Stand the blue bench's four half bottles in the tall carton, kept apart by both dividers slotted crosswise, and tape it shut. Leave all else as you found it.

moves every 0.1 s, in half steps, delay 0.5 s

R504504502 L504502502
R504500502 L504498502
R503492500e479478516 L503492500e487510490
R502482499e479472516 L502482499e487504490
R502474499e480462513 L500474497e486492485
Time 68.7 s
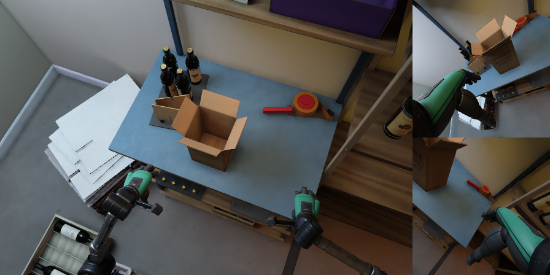C566 R553799310501600501522499598096t515488623i521606624m504606625r487607622l472604602e617786243 L432778325499600501479501402096t515512623i521394624m504394625r487393622l472396602e392794265

R502470499500500500500e477456509 L502468499501500502500e486484481
R503464500e476448508 L503460500e487476480
R503460500500500500500e475444506 L504456502500500500500e488472481
R503450500e474438505 L504448502e490466483
R504454502e474438505 L503452500500500500500e487466480
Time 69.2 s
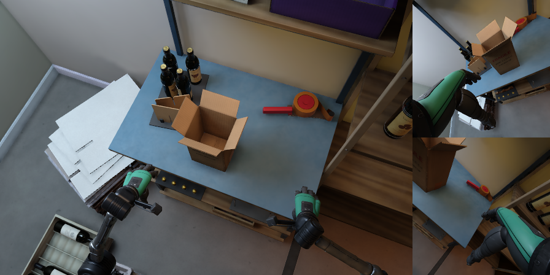C566 R553796310501600501522499598096t515488623i521606624m504606625r487607622l472604602e617785243 L432776325500600501478501402096t515512623i521394624m504394625r487393622l472396602e392793266

R504458502e475438503 L503456500e485466476
R502460503e476438501 L504458502e483466473
R502458503e474438502 L504458505e484466472
R504468505e475446503 L504466505e484474475
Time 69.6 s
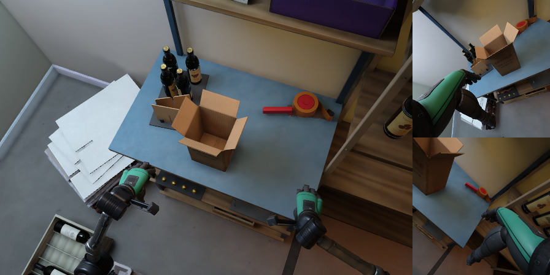C566 R553788309501600501522499597096t515488623i521606624m504606625r487607622l472604602e616778242 L432767324500600502479502402096t515512623i521394624m504394625r487393622l472396602e393785266

R502472503e476450505 L504470505e483478478
R502468503e478448504 L504466505e482476476
R504460502e477442502 L502460503e484468475
R504462502e475442503 L504460502e484470475
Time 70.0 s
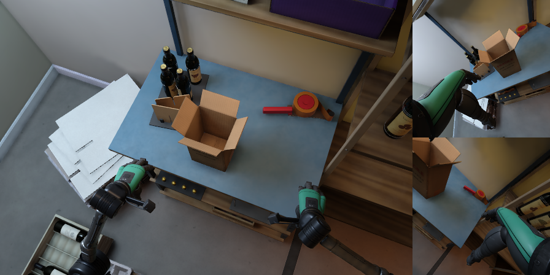C566 R552777309501600501522499598096t515488623i521606624m504606625r487607622l472604602e614768240 L432757324500600502478502402096t515512623i521394624m504394625r487393622l472396602e394775265

R504468502e476446505 L504466502e482474476
R504466505e476444505 L504462505e482472476
R504460505501500502500e475438503 L504458505e484466475
R502460503e475440503 L504460505e484466475
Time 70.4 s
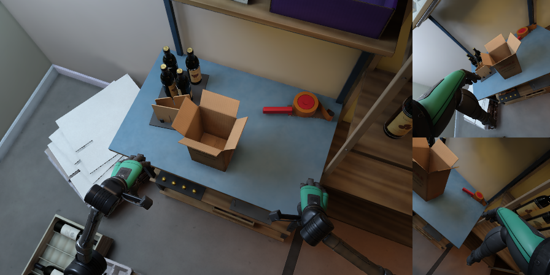C566 R553770309501600501522499597096t515488623i521606624m504606625r487607622l472604602e613760238 L432749324500600502478502402096t515512623i521394624m504394625r487393622l472396602e394766263

R504466502e475446506 L505466504e482474476
R504468502e476448508 L504466505e483476478
R504466505e476446508 L504464505e484474479
R504464505e474444509 L504462505e483472478
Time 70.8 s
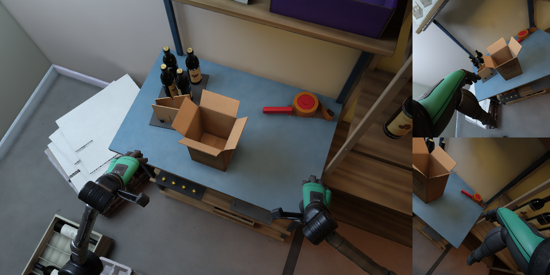C566 R553761309501600501522499597096t515488623i521606624m504606625r487607622l472604602e612751236 L432741324500600502478502402096t515512623i521394624m504394625r487393622l472396602e395757262

R502464503e474444509 L505462504e483472478
R504466502e474446509 L505464504e482472479
R505468504e476446508 L504464505e482472479
R504466505e476446508 L504464505e482472479
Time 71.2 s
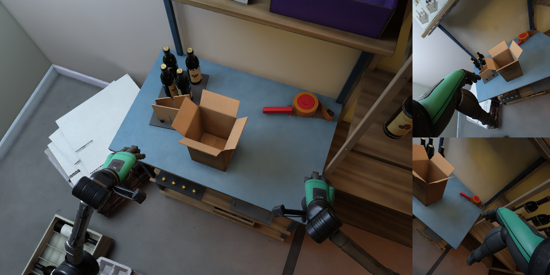C566 R553753309500600501522498597096t515488623i521606624m504606625r487607622l472604602e611743235 L432732324500600502478502402096t515512623i521394624m504394625r487393622l472396602e396749261

R504466505e476446511 L504466505e482474479
R502466503e476446511 L504464505e482474479
R502466503e477446509 L504464505e482472479
R505466504e476446511 L504466505e481474482
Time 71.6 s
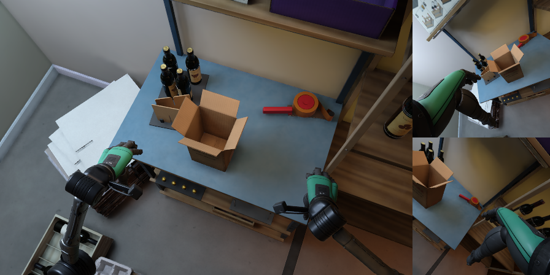C566 R553745309501600502522498597096t515488623i521606624m504606625r487607622l472604602e610734233 L432724324500600502478502402096t515512623i521394624m504394625r487393622l472396602e397741261

R505466504e477446512 L504466505498500501500e481474482
R504462505498500501500e477442512 L504460505e481468482
R504458505e474438512 L504456505e482466483
R502462503e477442512 L505460504e481470482
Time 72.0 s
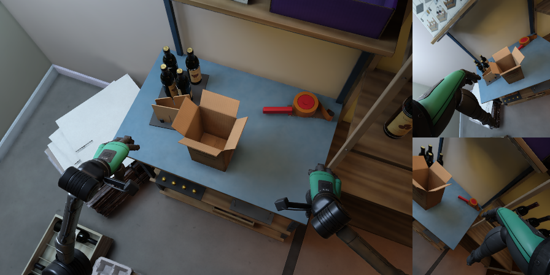C566 R553737309500600501522498597096t515488623i521606624m504606625r487607622l472604602e609726232 L432716325500600502478502402096t515512623i521394624m504394625r487393622l472396602e397733261

R502464503e477446512 L504462505e480472483
R504464505e478446514 L505462506e481474484
R505468504e480446513 L505468506e477476482
R505476504e481452512 L506476505e476482481
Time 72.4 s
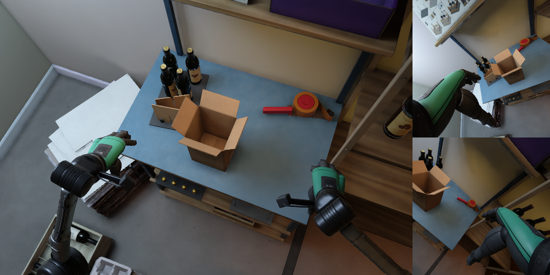C566 R553729310500600501522499597096t515488623i521606624m504606625r487607622l472604602e608718232 L432708325499600501478501402096t515512623i521394624m504394625r487393622l472396602e398725261

R505486504e481464514 L504482505e477492482
R504494505 L504492505e480506487
hold
hold
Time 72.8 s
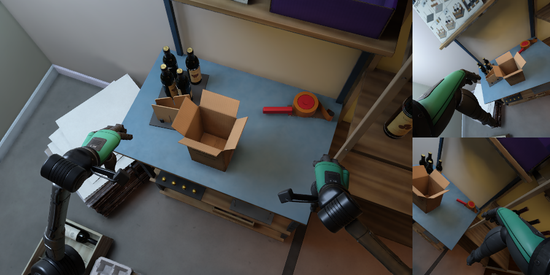C566 R553720310500600501522499597096t515488623i521606624m504606625r487607622l472604602e608709232 L432699325499600501479501402096t515512623i521394624m504394625r487393622l472396602e400716262

hold
hold
hold
hold
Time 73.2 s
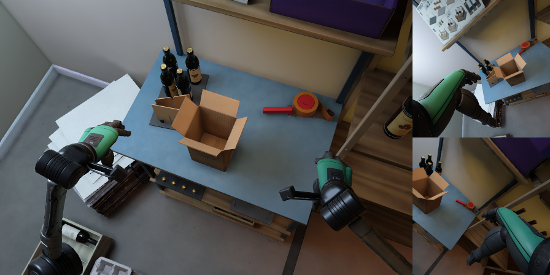C566 R553716310500600501522499597096t515488623i521606624m504606625r487607622l472604602e608704231 L432695325500600501478501402096t515512623i521394624m504394625r487393622l472396602e400713262

L505502504
L508510507
L511518512499502498500
L516526515e480528487
L520534517499502498500e478532487
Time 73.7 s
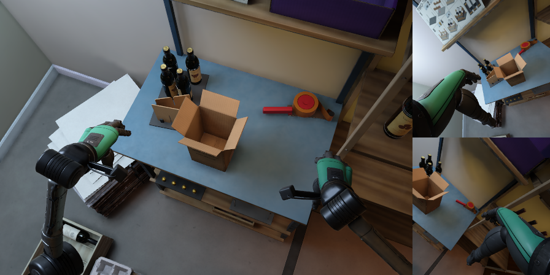C566 R553716310500600501522499597096t515488623i521606624m504606625r487607622l472604602e608704231 L432695325499600501478501402096t515512623i521394624m504394625r487393622l472396602e400713263

L523546518498502497500e476542485
L524546519498504497500e474540482
L524564519498504497500e471550481
L528560517498504494500e473548477
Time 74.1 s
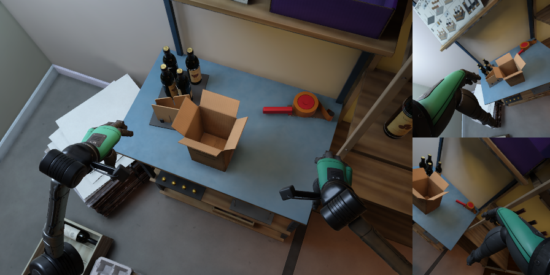C566 R553716310500600501522499597096t515488623i521606624m504606625r487607622l472604602e608704231 L433697326500600501478501403096t515512623i521394624m504394625r487393622l472396602e400714263

L528568514497502492500e471554474
L528578511497502492500e471560471
L527578510497502492500e465556463
L526582505497502492500e465558459
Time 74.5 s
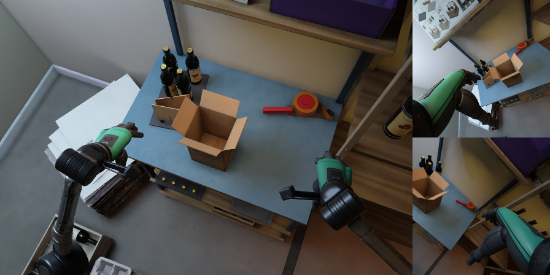C566 R553716310500600501522499597096t515488623i521606624m504606625r487607622l472604602e608705232 L437707329502600500476500403096t515512623i521394624m504394625r487393622l472396602e400721264

L524584502497502492500e465558456
L523580498498502491500e466556451
L520580493496500491500e464554445
L517578490496498491500e463548440
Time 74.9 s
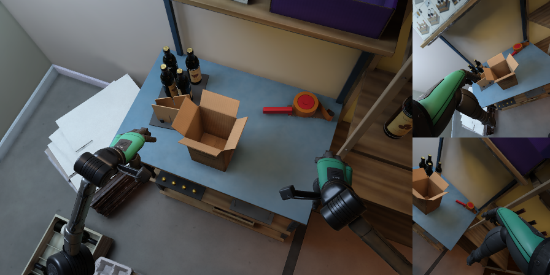C566 R553715310500600501522499597096t515488623i521606624m504606625r487607622l472604602e608704231 L442721331507600499474500404096t515512623i521394624m504394625r487393622l472396602e400731264

L515576486497498492500e462546436
L514572482497498492500e463542433
L512566479497496492500e464538432
L510560480498496494500e467534432
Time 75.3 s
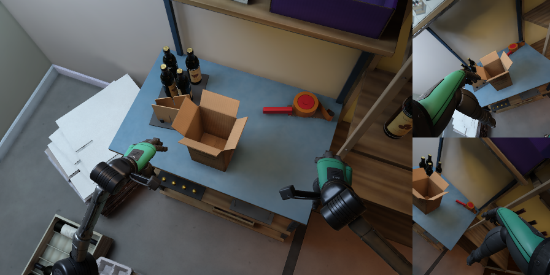C566 R553716310500600501522499597096t515488623i521606624m504606625r487607622l472604602e608705231 L447738330513599497472501404096t515512623i521394624m504394625r487393622l472396602e398743260

L509556478498498494500e470528433
R504502502 L509550478496498495500
L509544478498498497500
L509538478498498497500
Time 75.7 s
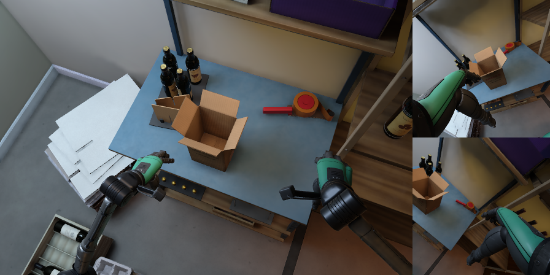C566 R553716310500600501522499597096t515488623i521606624m504606625r487607622l472604602e608704231 L449753326519598495474501403096t515512623i521394624m504394625r487393622l472396602e395753253

L508534481e479516441
L509528486499498498500e481510447
L509522488499498498500e484510452
L508518491e488512457
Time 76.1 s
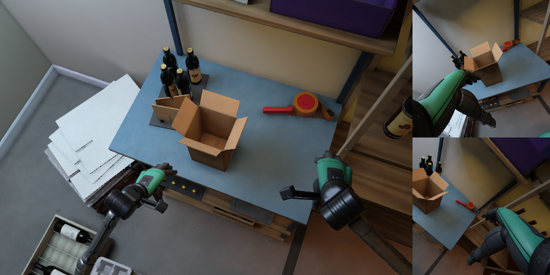C566 R553715310500600501522499597096t515488623i521606624m504606625r487607622l472604602e608704231 L450764320523597495476501403096t515512623i521394624m504394625r487393622l472396602e392759244

L509512496e491512462
L512508499e495512466
hold
L509502506
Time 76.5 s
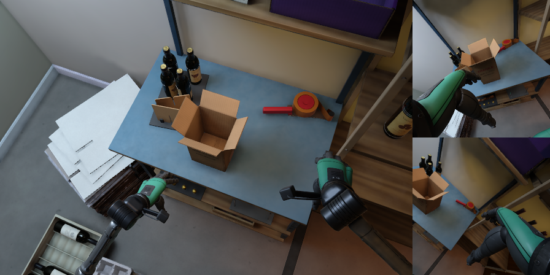C566 R553716310500600501522499597096t515488623i521606624m504606625r487607622l472604602e608704231 L450770315525597495478501403096t515512623i521394624m504394625r487393622l472396602e389760237

hold
hold
hold
hold
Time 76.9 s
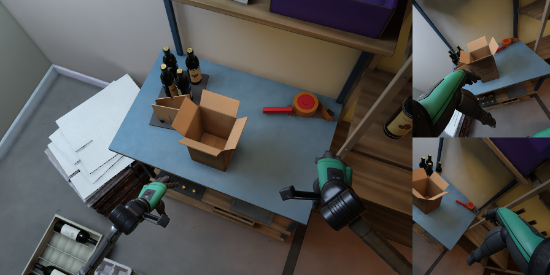C566 R553715310500600501522499597096t515488623i521606624m504606625r487607622l472604602e608704231 L450773313525597495478501402096t515512623i521394624m504394625r487393622l472396602e388760234

hold
L513502508
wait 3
L509502506
R498506504498500501500
R488510504499500508500
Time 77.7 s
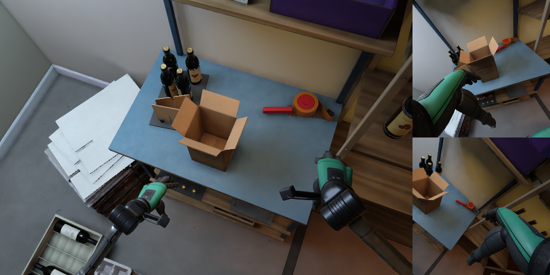C566 R553716310500600501522499597096t515488623i521606624m504606625r487607622l472604602e608704231 L450773313525597495478501402096t515512623i521394624m504394625r487393622l472396602e388760234

R475516503498500517500e479488516
R462522503498500524500e481488514
R447526502497502532500e481488514
R432530498494504542500e481486514
R420532492488506551500e481486514
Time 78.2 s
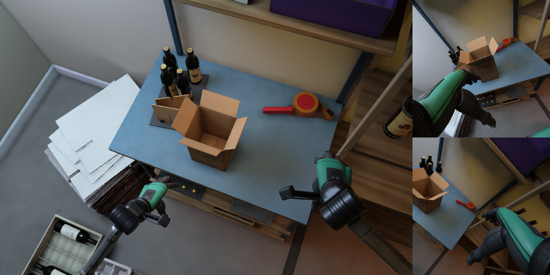C566 R552716310500600501522500597096t515488623i521606624m504606625r487607622l472604602e608704231 L450773313525597495478501402096t515512623i521394624m504394625r487393622l472396602e388760234

R409530488483508560500e482492516
R402528483476514568500e480492517
R397522479466520575500e482492516
R397512475456526582500e482492516
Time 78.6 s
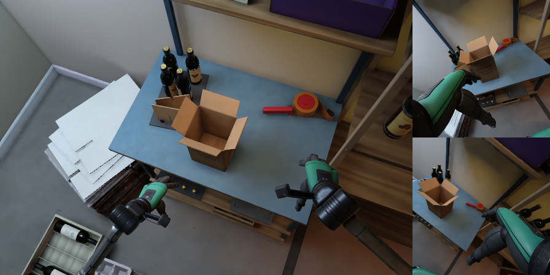C566 R541720310480598499523506597096t515488623i521606624m504606625r487607622l472604602e608705232 L450773313525597495478501402096t515512623i521394624m504394625r487393622l472396602e388761234

R401504474447532587500e482492516
R413496480435540590500e484494515
R426488490424548592500e484494515
R444486505412552593500e482492516
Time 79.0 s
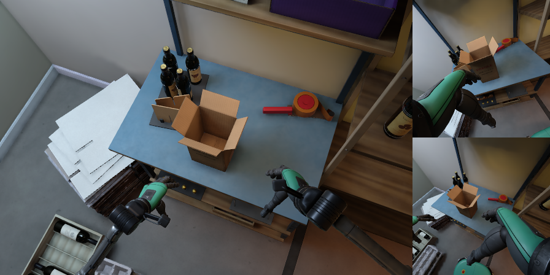C566 R520725306440580489523529593096t515488623i521606624m504606625r487607622l472604602e608706232 L450773313525597495478501402096t515512623i521394624m504394625r487393622l472396602e388760234

R464490522402558593500e482492516
R487496540393562594500e482490516
R507498552387564596500
R523496561384564596500
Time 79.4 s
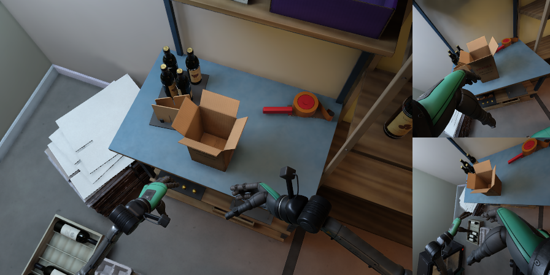C566 R498723301404524489511574566096t515488623i521606624m504606625r487607622l472604602e608707233 L450773313525597495478501402096t515512623i521394624m504394625r487393622l472396602e388760234

R529494559386560597500
R532502556387558599500
R535520547388556598500
R539540539389554595500e469484525
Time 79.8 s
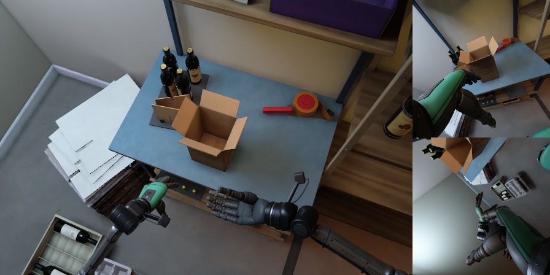C566 R491718307413466536466594506096t515488623i521606624m504606625r487607622l472604602e609710233 L450773313525597495478501402096t515512623i521394624m504394625r487393622l472396602e388760234

R539558526394554591500e469484525
R540570513398556588500e470492527
R536578498404558582500e470494527
R532584486409560575500e469494528
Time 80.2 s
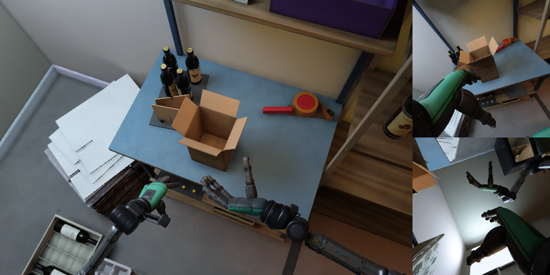C566 R498718321466478592410536475096t515488623i521606624m504606625r487607622l472604602e609713234 L450773313525597495478501402096t515512623i521394624m504394625r487393622l472396602e388760234

R529588476416560565500e467498529
R525578467423558557500e469498528
R523574458430556550500e470500527
R521568454437554539500e469498528
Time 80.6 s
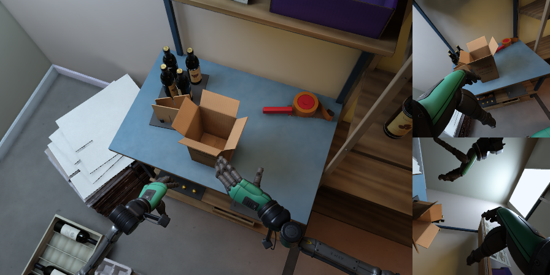C566 R507732325499542591407466515096t515488623i521606624m504606625r487607622l472604602e607714235 L450773313525597495478501402096t515512623i521394624m504394625r487393622l472396602e388761234

R520560453444552532500e469498528
R517552455452546526500e470498527
R515542459460540520500e472498526
R514534465467534512500e472494526
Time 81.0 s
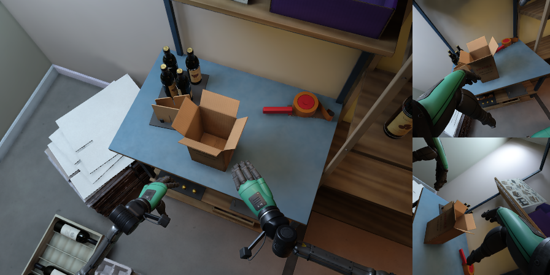C566 R512751317500586551446457572096t515488623i521606624m504606625r487607622l472604602e606715237 L450773313526597495478501402096t515512623i521394624m504394625r487393622l472396602e388761234

R513526470473526507500e467490527
R509520478479520506500
R506514488488512504500
R505508496
